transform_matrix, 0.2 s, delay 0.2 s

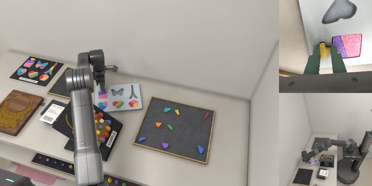R 738 275 33, -1 0 -100, -93 -37 1, 19. Base. Camera -178 -249 1084, 65 21 -73, 29 -96 -2
matrix: 0.373 -0.928 -0.006 0.738 -0.928 -0.373 0.000 0.275 -0.003 0.006 -1.000 0.033; gripper: 0.019
base: 0.000 0.000 0.000

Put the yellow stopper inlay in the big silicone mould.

matrix: 0.373 -0.928 -0.006 0.738 -0.928 -0.373 0.000 0.274 -0.002 0.006 -1.000 0.030; gripper: 0.015
